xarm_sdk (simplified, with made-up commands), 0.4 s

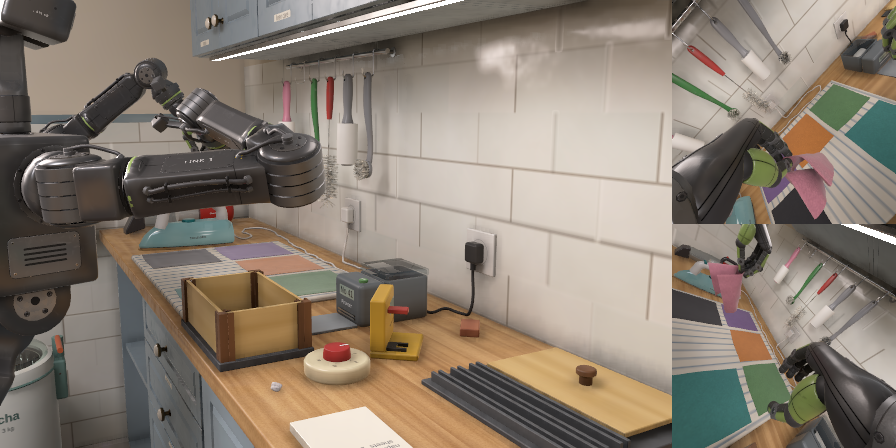R 421 -64 250, 25 14 -96, 84 46 29, 45, tips 15 17 124, 21 77 126, 4 76 125, -12 78 122, -28 79 110. L 503 226 300, 0 1 -100, -88 48 0, 0, tips 16 -46 122, 20 -58 126, 4 -55 124, -13 -52 122, -27 -54 109. Base. Camera -303 -1184 406, 65 74 -17, 75 -66 -1
right.set_servo_cartesian([420.9, -63.5, 249.5, 163.2, -0.1, 118.9])
right.set_gripper_position(396)
right.move_thumb(15.1, 16.8, 124.5)
right.move_index(21.1, 76.6, 125.7)
right.move_middle(4.2, 76.4, 125.1)
right.move_ring(-12.2, 77.9, 121.7)
right.move_little(-27.7, 79.2, 109.5)
left.set_servo_cartesian([503.4, 225.7, 300.4, 179.9, 0.8, -118.6])
left.set_gripper_position(0)
left.move_thumb(16.1, -45.9, 121.8)
left.move_index(20.3, -58.4, 125.7)
left.move_middle(4.2, -54.8, 123.7)
left.move_ring(-12.9, -52.1, 121.9)
left.move_little(-27.1, -54.0, 109.3)
base.move(0.0, 0.0, 0.0)

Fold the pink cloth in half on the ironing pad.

right.set_servo_cartesian([420.8, -63.5, 249.4, 163.2, -0.1, 118.9])
right.set_gripper_position(397)
right.move_thumb(15.3, 16.5, 124.5)
right.move_index(21.1, 76.5, 125.7)
right.move_middle(4.3, 76.5, 125.1)
right.move_ring(-12.3, 77.9, 121.6)
right.move_little(-27.5, 79.9, 109.5)
left.set_servo_cartesian([503.4, 225.6, 300.3, 179.9, 0.8, -118.6])
left.move_thumb(18.1, -65.6, 111.7)
left.move_index(19.8, -42.0, 119.3)
left.move_middle(4.7, -50.7, 122.0)
left.move_ring(-12.9, -52.0, 121.9)
left.move_little(-27.2, -53.9, 109.3)
base.move(-0.1, 0.1, 0.0)
